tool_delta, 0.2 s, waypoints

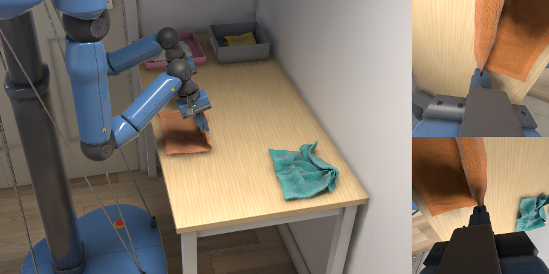R -10 998 1398, 31 95 6, 93 -32 20, 5. L -57 999 1614, 31 95 6, -93 32 -19, 5. Base. Camera 1093, 0 60 80, 100 0 0

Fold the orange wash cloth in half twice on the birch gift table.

R500481496494501500501 L500519495507499500501 B500500500
